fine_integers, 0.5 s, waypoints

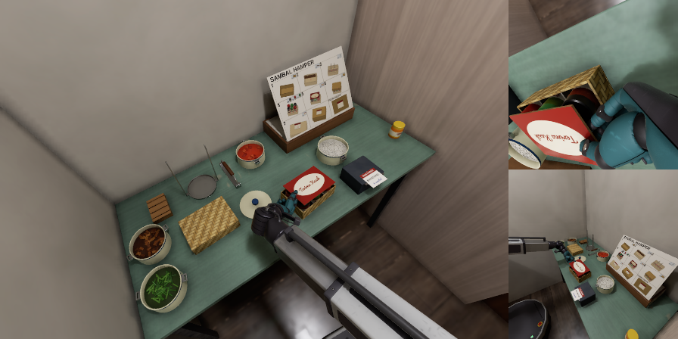R 673 -269 97, 23 -97 -4, -5 3 -100, 2, tips 15 38 123, 23 55 121, 7 54 124, -8 28 65, -17 31 57. Base. Camera 405 125 847, 49 -40 -77, -72 -68 -11
67316,-26948,9679,-2965,21507,-20851,162,1477,3834,12322,2312,5548,12134,716,5443,12383,-803,2818,6491,-1715,3050,5660,0,0,0

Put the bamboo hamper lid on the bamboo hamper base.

67484,-25962,9679,-2958,21502,-20853,1018,1479,3409,12302,2311,6064,12238,716,5998,12314,-776,2842,6760,-1721,2999,5812,6,-4,2
